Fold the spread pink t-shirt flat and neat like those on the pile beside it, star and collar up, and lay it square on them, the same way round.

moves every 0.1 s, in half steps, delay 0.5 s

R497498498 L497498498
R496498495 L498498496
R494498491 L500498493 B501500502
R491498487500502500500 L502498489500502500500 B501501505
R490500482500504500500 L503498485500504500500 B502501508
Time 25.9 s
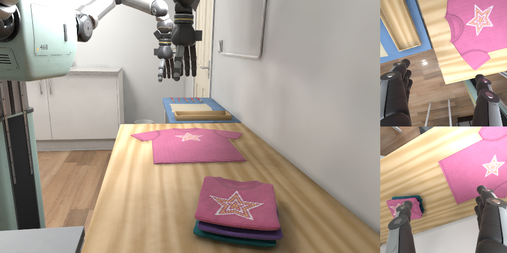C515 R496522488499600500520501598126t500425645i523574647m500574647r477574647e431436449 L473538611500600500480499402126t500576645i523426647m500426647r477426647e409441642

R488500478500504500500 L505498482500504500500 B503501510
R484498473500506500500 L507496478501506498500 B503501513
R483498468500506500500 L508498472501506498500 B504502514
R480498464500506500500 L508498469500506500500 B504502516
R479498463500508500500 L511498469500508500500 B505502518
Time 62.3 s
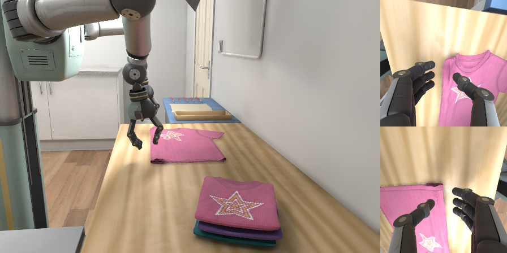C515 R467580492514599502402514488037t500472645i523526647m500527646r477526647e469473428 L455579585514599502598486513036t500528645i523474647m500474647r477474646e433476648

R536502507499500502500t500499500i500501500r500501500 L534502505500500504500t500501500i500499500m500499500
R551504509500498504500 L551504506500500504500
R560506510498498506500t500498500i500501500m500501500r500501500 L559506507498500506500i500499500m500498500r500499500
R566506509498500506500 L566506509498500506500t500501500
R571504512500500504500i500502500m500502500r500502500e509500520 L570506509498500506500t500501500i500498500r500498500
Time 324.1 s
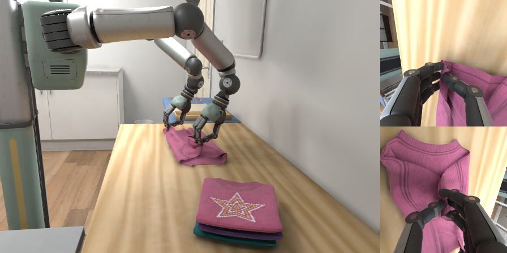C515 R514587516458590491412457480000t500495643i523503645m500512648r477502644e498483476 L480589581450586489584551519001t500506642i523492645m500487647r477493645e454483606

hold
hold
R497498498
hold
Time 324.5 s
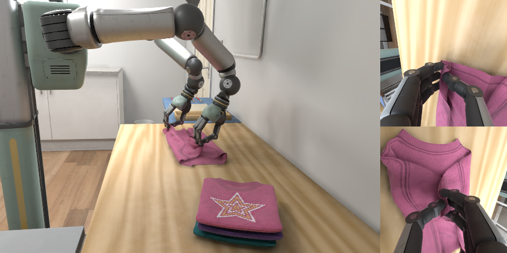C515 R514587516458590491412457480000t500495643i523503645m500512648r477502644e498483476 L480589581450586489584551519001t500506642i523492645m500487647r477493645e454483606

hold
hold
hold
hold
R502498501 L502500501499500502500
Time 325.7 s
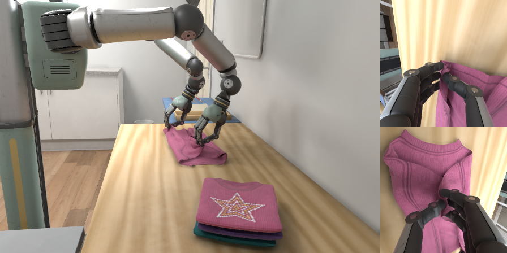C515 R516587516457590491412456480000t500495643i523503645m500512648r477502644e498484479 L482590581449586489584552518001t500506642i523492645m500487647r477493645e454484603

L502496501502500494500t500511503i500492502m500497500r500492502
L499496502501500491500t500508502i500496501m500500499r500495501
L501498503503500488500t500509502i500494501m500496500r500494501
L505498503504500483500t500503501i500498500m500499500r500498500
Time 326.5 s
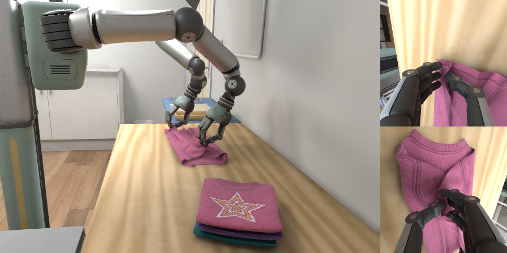C515 R519587517457590490413456480000t500495643i523503645m500512648r477502644e498485482 L485590582454588490586547519010t500515645i523487647m500486646r477487647e454483605

L506498502506500480500t500504500i500495500m500495500r500496500
L508500503506500480500t500501500i500498500m500498500r500498500
L508500503504500479500t500504500i500496500m500496500r500495500
L508500503504500479500t500502500i500499500m500499500r500498500
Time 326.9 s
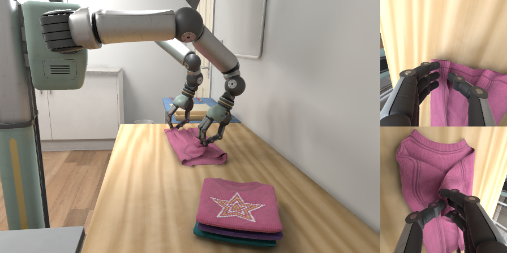C515 R519587517457590490413456480000t500495643i523503645m500512648r477502644e498485482 L487590582467594493592534520017t500519645i523483647m500483647r477483647e451480613

L509498504505500477500t500505500i500496500m500496500r500496500
L509500504505500477500t500502500i500499500m500499500r500499500
L508500503505500477500t500504500i500496500m500496500r500496500
L511500502504500479500t500505500i500495500m500495500r500495500
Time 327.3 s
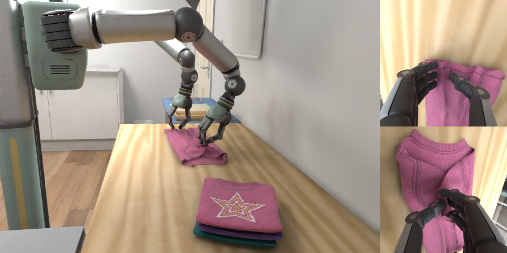C515 R519587517457590490412456480000t500495643i523503645m500512648r477502644e498485482 L489590583480598496596520521023t500521645i523480647m500480647r477480647e448477619

L514498504504500483500
R498498499 L517498504503500488500
L518498505503500488500
L518498505502500489500
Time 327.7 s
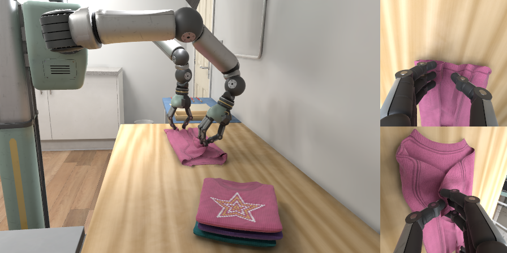C515 R519587517457590490412456480000t500495643i523503645m500512648r477502644e498485482 L492591584497600499598503521029t500525645i523477647m500477647r477477647e445476624

L517498504502500489500
L517496504502500489500i500499500m500499500
L513486501501500498500
L511476498498500506500t500501500r500499500
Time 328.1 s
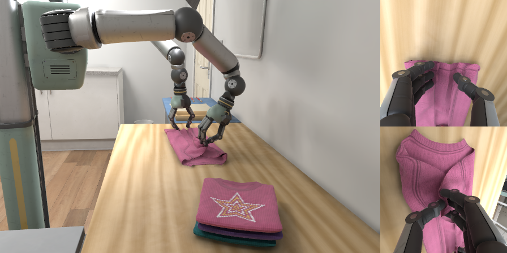C515 R519587517457590490412456480000t500495643i523503645m500512648r477502644e498485482 L496590584509600502597491521038t500529645i523473647m500473647r477472647e444475625

L510472495497500508500
L509472497497500508500i500499500m500499500
L509470497499500509500t500501500e509488479
L508474495499500509500e508484477
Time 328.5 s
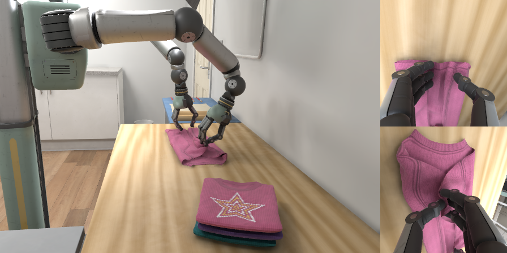C515 R519587517457590490412456480000t500495643i523503645m500512648r477502644e498485482 L500590585516599503596484521039t500529645i523472647m500472647r477472647e444475625

L504484498e506496487
Le503502495
hold
hold
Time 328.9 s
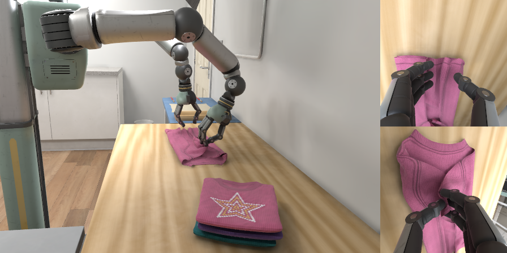C515 R519587517457590490412456480000t500495643i523503645m500512648r477502644e498485482 L503583584509600502597491521041t500530645i523471647m500471647r477471647e445472622

hold
hold
hold
hold
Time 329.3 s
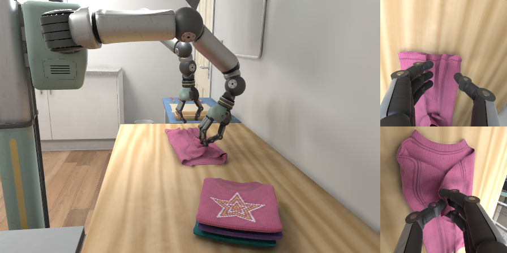C515 R519587517457590490412456480000t500495643i523503645m500512648r477502644e498485482 L504582584506600501597493522042t500530645i523471647m500471647r477471647e446471620

R498496499499500497500 L490496501499490502500
R498496499502500494500t500504498i500501500m500491497r500501501 L485494502499478502500r500499500
R498496499503500492500t500496501i500506501m500497498r500507502 L483494501497476501500
R500496500501500491500t500494502i500506502m500497499r500507503 L483494501499476502500
R503498502502500489500t500490502i500509502m500501499r500509502 L485494502499476502500
R508500503503500485500t500493502i500504501m500500499r500504501 L485496502499476502500t500501500i500499500m500499500
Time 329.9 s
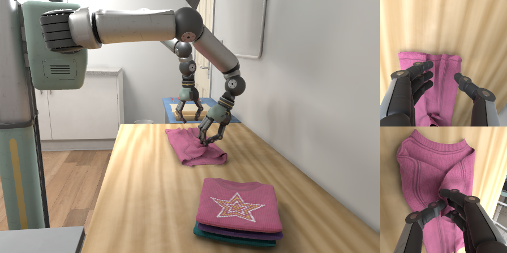C515 R519587517457590490412456480000t500495643i523503645m500512648r477502644e498484482 L503581584506600501597494524042t500531645i523471647m500471647r477471647e446471621

R508500503504500483500t500493501i500505500m500503499r500505500 L483496501499476502500
R508498503505500482500t500498500i500502500m500501500r500502500 L483494501499474502500
R508498503505502482500t500496500i500505500m500504500r500505500 L483494501499476502500
R508500503504502483500t500499500i500502500m500502500r500502500 L485494502499476502500
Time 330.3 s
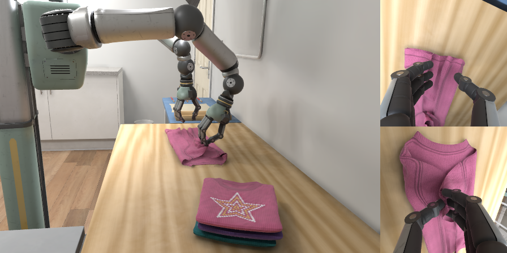C515 R520587517463592491410462480002t500491644i523508646m500511647r477508646e498483477 L500580584505600501592495540042t500531645i523471647m500471647r477471647e444472623

R508502503504500483500t500495500i500505500m500505500r500505500 L485494502499476502500
R509500504504500483500t500498500i500502500m500502500r500502500 L485494502499476502500
R511500502504500483500t500495500i500504500m500505500r500504500 L485496502499476502500
R511500502505500482500t500498500i500501500m500502500r500501500 L483496501499476502500t500501500r500499500
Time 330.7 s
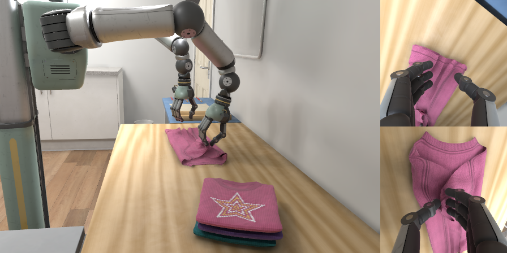C515 R523587518476597494405476479011t500485645i523514646m500513646r477514646e498481470 L497580585503600501581497558043t500531645i523470647m500470647r477471647e443472626

R511500502505500482500t500495500i500504500m500505500r500504500 L483494501499476502500e496500507
R512500503505500482500t500498500i500502500m500501500r500502500 L483494501497476501500e495502508
R512500503505500482500t500496500i500505500m500504500r500505500 L483498501497472501500e494504510
R512500503504500483500t500493500i500507500m500507500r500507500e499496494 L481502500498470499500i500499500m500499500
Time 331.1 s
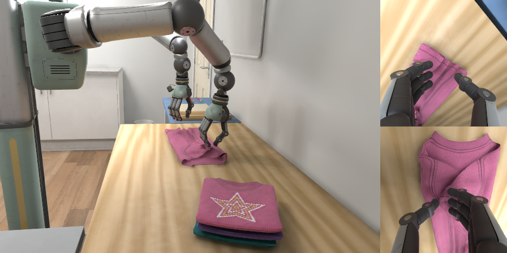C515 R525588519487599497403486479017t500482645i523517646m500517646r477517646e498480466 L494579585502600501571498570043t500531645i523470647m500470647r477471647e442473628

R515498503503500485500t500493500i500507500m500507500r500507500 L481502497501470498500
R518498505503500488500 L481502497501468498500
R518498505504500491500 L481504497498468499500
R518498505503500492500 L481502497498470499500t500501500r500499500
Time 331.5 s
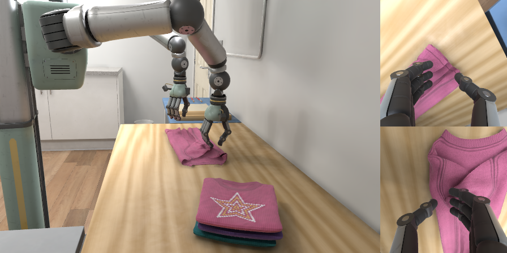C515 R529588519502600500402502479025t500478645i523521646m500521646r477521646e497480461 L491578585501600499554500584044t500532645i523470647m500470647r477470647e440473631

R518498505501500491500 L481502497499470497500
R515494507501500491500t500499500i500501500m500501500r500501500 L481502497499470497500
R505482510501500498500 L481502497499470497500
R496468514500500504500t500498500i500502500m500502500r500502500 L481504497499470497500t500501500i500499500m500499500
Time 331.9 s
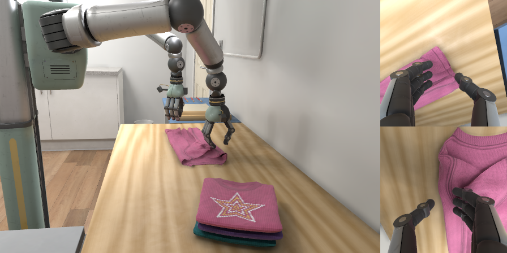C515 R533589520511599502403511479038t500471645i523527647m500527646r477527647e497479460 L487579585502600500535499594044t500532645i523469647m500469647r477470647e439475633

R490462515497500508500 L481504497498468499500
R489460514496500509500 L481502497498468499500
R489462514498500511500t500498500i500501500m500501500r500501500 L482502498501470498500
R490464512499500509500i500501500m500501500r500501500 L482502498501472498500
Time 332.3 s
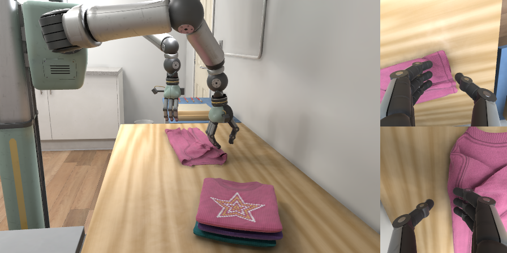C515 R537587522515599503404516479040t500470645i523528647m500528646r477528647e497478461 L483580584504600500510500600045t500533645i523469647m500469647r477469647e437477636

R493476507t500499500 L488500497500482500500
hold
R497498501 L498500499500500500500
hold
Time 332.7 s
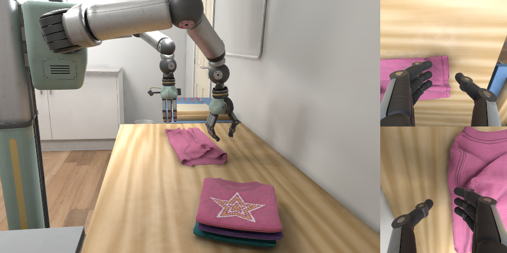C515 R535580525510599502403510479043t500469645i523529647m500529647r477529647e497475464 L480581584505600500489500599046t500533645i523469647m500469647r477469647e436480638

R497500498
R487506491499500497500
R476512485502500494500
R471514482502500494500
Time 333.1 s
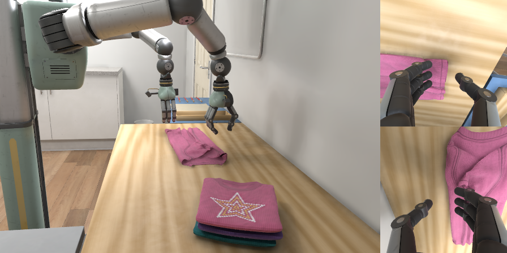C515 R534576526507600501403507479044t500468645i523530647m500530647r477530647e496473465 L478581583505600501478500598046t500533645i523469647m500469647r477469647e436480638

R471514479502500494500t500501500e497502475
R471514482502500494500i500499500m500499500r500499500e496500476
R471514482502498494500i500499500m500500501r500499500 L497498501e500496500
R471514482502500494500m500499500 Le501494498
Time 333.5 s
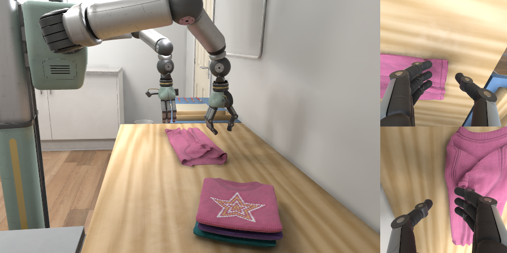C515 R532577525508600501403508479044t500468645i523530647m500530647r477530647e496474462 L478581583505600501478500598046t500533645i523469647m500469647r477469647e436480638

R473514483503500492500
R483518486502500494500
R491524492500500496500
R495526497500500496500
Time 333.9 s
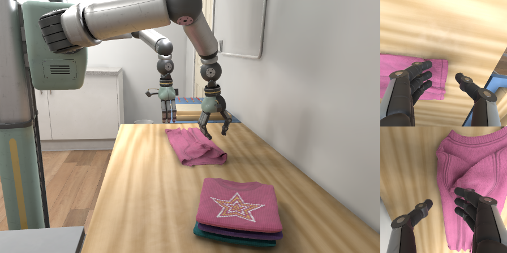C515 R526581520514599503403514478043t500469645i523530647m500530647r477530647e495474456 L478581583505600501478500598046t500533645i523469647m500469647r477469647e436480638

R498522499500500496500e504526498
R507512500e504528498
R517504504e503520502
R523498505
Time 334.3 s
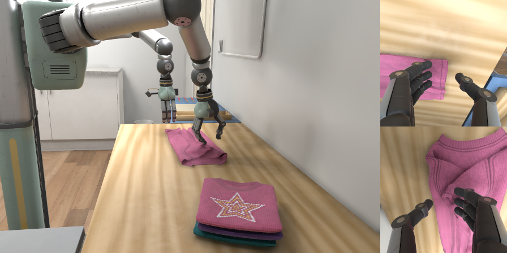C515 R523585518518598504404518479043t500469645i523529647m500529647r477529647e495476453 L478581583505600501478500598046t500533645i523469647m500469647r477469647e436479638

R523498505
R523498505
R522498507
R522498507
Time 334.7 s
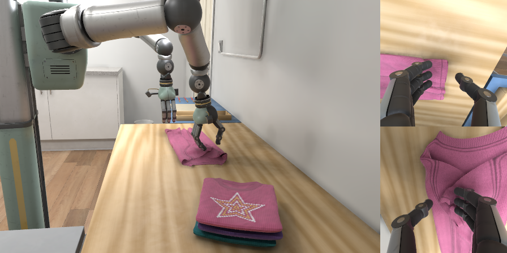C515 R524589518520598504404521479043t500469645i523529647m500529647r477529647e496481452 L478581583505600501478500598046t500533645i523469647m500469647r477469647e436480638

R523498505
R521498504
R521498504
R523498505
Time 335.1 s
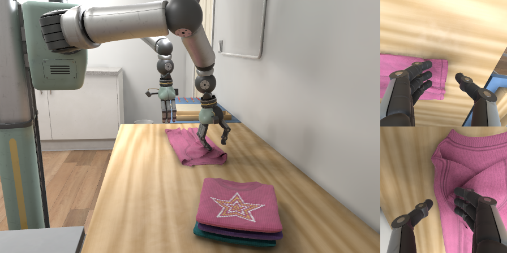C515 R529589519520598504404520479043t500469645i523529647m500529647r477529647e496482454 L478581583505600501478500598046t500533645i523469647m500469647r477469647e436480638

R520498506
R512488510499500502500
R506476513500500504500i500501500m500501500r500501500
R502470515500500504500
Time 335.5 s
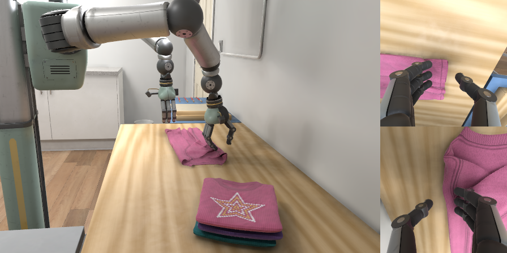C515 R534589520520598504404520479043t500469645i523529647m500529647r477529647e497482456 L478581583505600501478500598046t500533645i523469647m500469647r477469647e436480638

R499472513498500506500t500499500
R500472514498500506500m500501500
R500474514500500504500
R499484509499500502500
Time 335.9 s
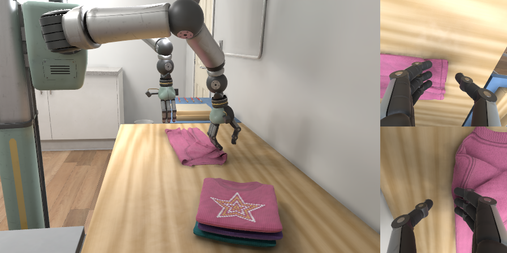C515 R539588522519598504404519479043t500469645i523529647m500529647r477529647e497481459 L478581583505600501478500598046t500533645i523469647m500469647r477469647e436480638

hold
hold
hold
R498498499
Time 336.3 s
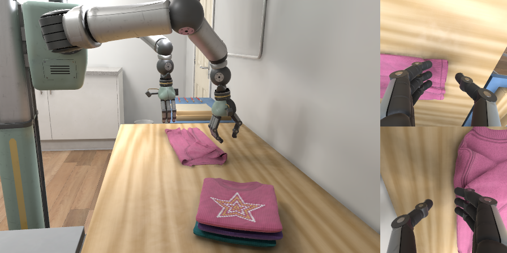C515 R539582525514599503403515478044t500468645i523530647m500530647r477530647e497479463 L478581583505600501478500598046t500533645i523469647m500469647r477469647e436480638

hold
hold
Re500502507 L497496501e497504501
R498496499e498506506 Le497508501
Re498512503 Le497512501
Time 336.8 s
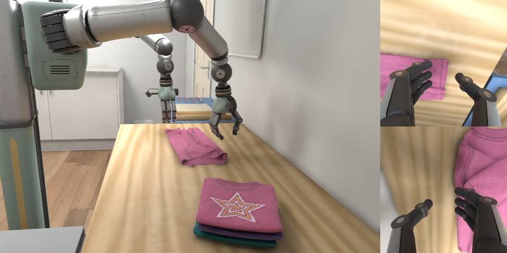C515 R539581526514599503403514478044t500468645i523530647m500530647r477530647e497479463 L478581583505600501478500598046t500533645i523469647m500469647r477469647e436480638

Re497516501 Le496512500
Re496520502 Le494516501
R497496501e496520502 Le493518500
Re496522502 Le493518500
Re496522502 L498498499e494518498
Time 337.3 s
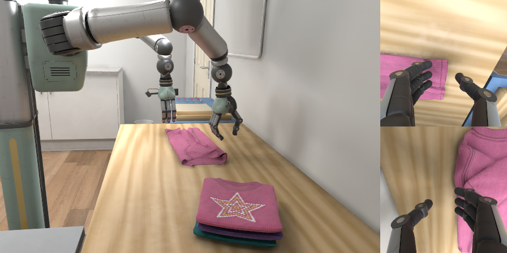C515 R539581526514599503403514478044t500468645i523530647m500530647r477530647e497479463 L478581583505600501478500598046t500533645i523469647m500469647r477469647e435481638

Re495520504 Le494516498
Re497520505 Le496518500
R497500501e497518505 Le496516500
Re498516506 L497500501e496512500
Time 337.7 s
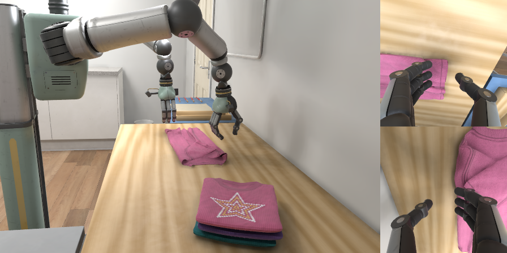C515 R539581525514599503403514478044t500468645i523530647m500530647r477530647e496483462 L478581583505600501478500598046t500533645i523469647m500469647r477469647e433484639

Le498510499
hold
L498500499
hold
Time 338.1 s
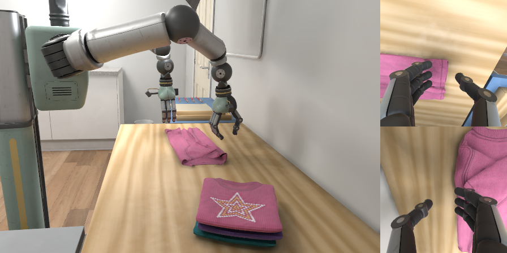C515 R539581526514599503403514478044t500468645i523530647m500530647r477530647e495487462 L478581583505600501478500598046t500533645i523469647m500469647r477469647e432488639

hold
hold
R496498502500498500500
R492498512498490499500
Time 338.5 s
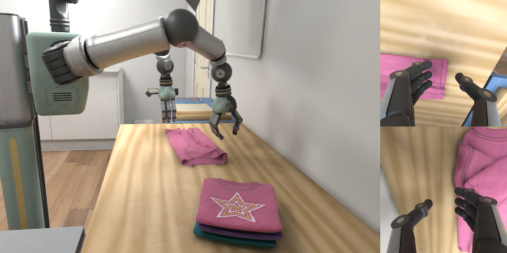C515 R539581526514599503403514478044t500468645i523530647m500530647r477530647e494488461 L478581583505600501478500598046t500533645i523469647m500469647r477469647e431489639

R489498524499484497500
R487498527500480496500
R487498527499480494500
R487498527499478494500
R486498529499478494500i500501500r500501500
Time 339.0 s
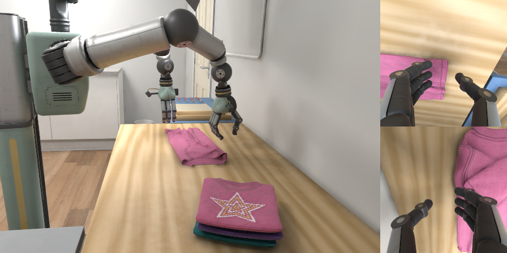C515 R539581527514599503405515473044t500468645i523530647m500530647r477530647e494488462 L478581583505600501478500598046t500533645i523469647m500469647r477469647e432489638

R486498529499480494500
R487498527500480496500
R487498527500478496500
R487498527499478494500
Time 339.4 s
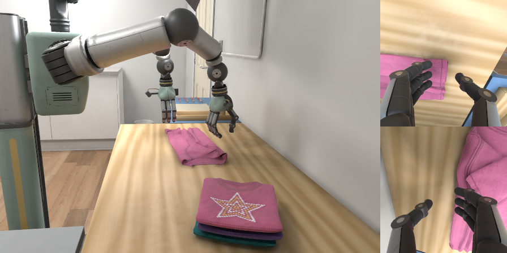C515 R536581534517598505411518459044t500468645i523530647m500530647r477530647e494487465 L478581583505600501478500598046t500533645i523469647m500469647r477469647e432489638

R487498527499480494500
R487498527499480494500
R487498527500478496500
R487500527500478496500t500499500m500501500
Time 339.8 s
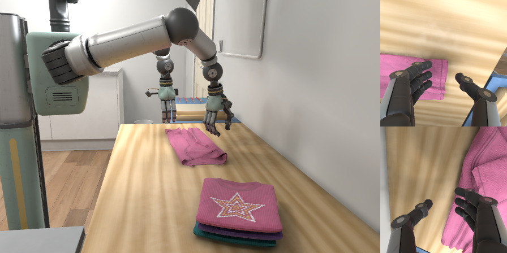C515 R534581540520598508419521445044t500468645i523531647m500530647r477531647e494487468 L478581583505600501478500598046t500533645i523469647m500469647r477469647e432489638

R486500529500474496500
R486502529502466497500
R486504529504464498500
R484504528503464499500
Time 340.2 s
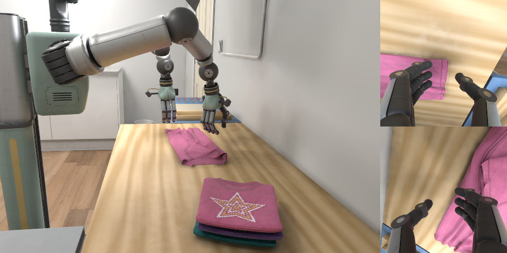C515 R532581546522597510429523434044t500468645i523531647m500530647r477531647e494486472 L478581583505600501478500598046t500533645i523469647m500469647r477469647e432489638

R484502528503462499500
R484504528503462499500e498500511
R484504528504464498500
R485502531504464498500
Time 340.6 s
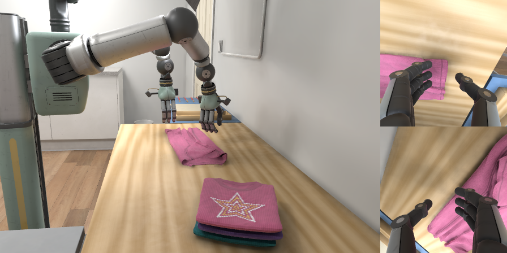C515 R529581552521596516446525419046t500467645i523531647m500531647r477531647e494486473 L478581583505600501478500598046t500533645i523469647m500469647r477469647e432489638

R485502531504462498500
R484504528503464499500
R484504528503464499500
R486502529501462498500
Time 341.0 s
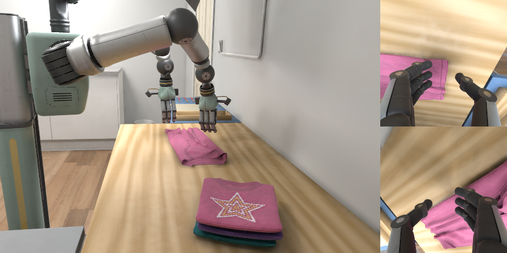C515 R526583560515596524474528407046t500467645i523531647m500531647r477531647e494486475 L478581583505600501478500598046t500533645i523469647m500469647r477469647e431489638

R485502531502462497500
R485502526504466498500
R490502515503480499500
hold
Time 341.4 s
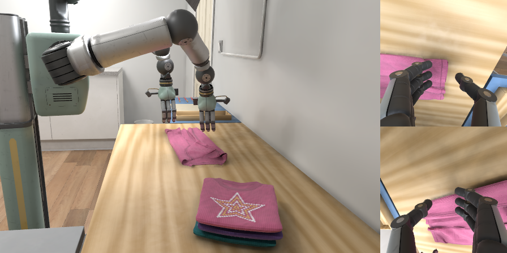C515 R523584567508595530501529404046t500467645i523531647m500531647r477531647e494487478 L478581583505600501478500598046t500533645i523469647m500469647r477469647e431489638

hold
hold
hold
hold
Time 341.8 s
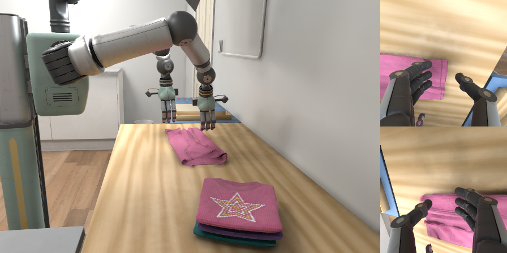C515 R521585571503595532521531407046t500467645i523531647m500531647r477531647e494488481 L478581583505600501478500598046t500533645i523469647m500469647r477469647e431489638

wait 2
R496500509494500501500 L498502499
R491500521490498501500 L497504498e500492496
R487502527487498501500 L498506499e500484493
R488502526487500501500 L498506499e500488496
R488502526487500501500 L497506498e500490496
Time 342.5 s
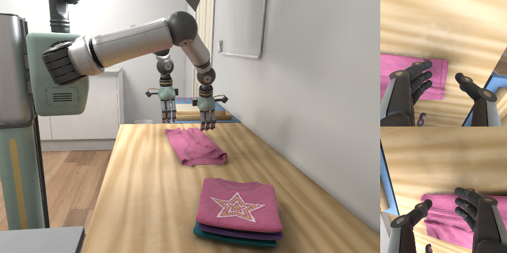C515 R521585571503595532521531407046t500467645i523531647m500531647r477531647e494488481 L478581583505600501478500598046t500533645i523469647m500469647r477469647e431489638

R488502526487500501500 L497506498e500492496
R487502525487500501500 L497506498e500492496
R487502525487498501500 L497506498e500490496
R487502525487498501500 L497506498
